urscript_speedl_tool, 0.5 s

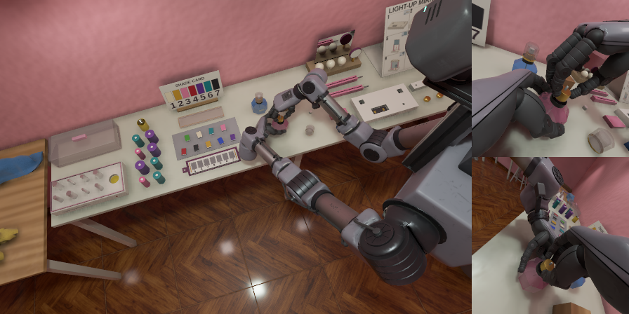R 96 1059 684, -10 99 -2, -98 -10 -18, 22, tips 14 29 123, 22 66 125, 5 65 125, -11 40 63, -27 38 57. L 94 1111 686, 83 47 29, 33 0 -94, 61, tips 15 -8 124, 24 -85 125, 5 -84 125, -12 -42 56, -28 -39 51. Base. Camera 1148, -8 90 43, 100 9 0

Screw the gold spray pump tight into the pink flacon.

speedl(in_tool([-0.001, 0.000, 0.000, 0.00, 0.17, -1.65]), a=5) # right
rq_move(205) # right
set_thumb([0.002, 0.000, 0.003]) # right
set_index([0.000, -0.004, 0.002]) # right
set_middle([0.000, -0.004, 0.002]) # right
set_ring([0.000, 0.000, 0.006]) # right
set_little([0.000, 0.000, 0.007]) # right
speedl(in_tool([0.000, 0.000, 0.000, 0.00, 0.00, 0.00]), a=5) # left
rq_move(133) # left
set_thumb([0.000, 0.000, 0.000]) # left
set_index([0.000, 0.000, 0.000]) # left
set_middle([0.000, 0.000, 0.000]) # left
set_ring([0.000, 0.000, 0.000]) # left
set_little([0.000, 0.000, 0.000]) # left
set_base([0.000, 0.000, 0.000])
